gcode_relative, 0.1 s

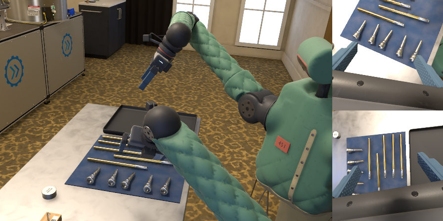R 544 -411 275, 48 -27 -83, -58 -81 -7, 110. L 712 -138 174, -16 -63 -76, -84 50 -24, 110. Camera 1145 538 679, -55 -73 -42, -82 57 6

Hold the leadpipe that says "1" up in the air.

T1 G91 G1 X2.8 Y10.0 Z-21.0 A1.1 B2.8 C-1.9 S110.0
T2 G91 G1 X0.4 Y-6.6 Z-8.7 A3.0 B-1.3 C-2.3 S110.0
